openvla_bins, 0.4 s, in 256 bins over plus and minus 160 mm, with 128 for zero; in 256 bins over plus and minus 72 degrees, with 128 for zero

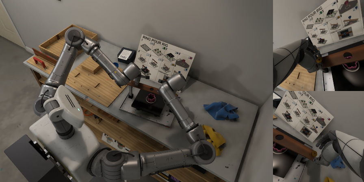R 234 5 1207, 1 64 77, 46 -69 57, 41, tips 14 22 134, 25 80 135, 6 79 135, -11 43 71. L 5 -55 1292, 0 64 77, -11 76 -63, 18, tips 16 -36 133, 25 -72 134, 6 -70 134, -11 -43 65. Base. Camera 2002, 0 -64 -77

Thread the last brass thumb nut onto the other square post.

128 128 128 128 128 128 101 128 128 128 128 128 128 128 128 128 128 128 128 128 116 113 128 128 128 7 128 126 127 128 129 128 128 128 128 128 127 126 128 128 128
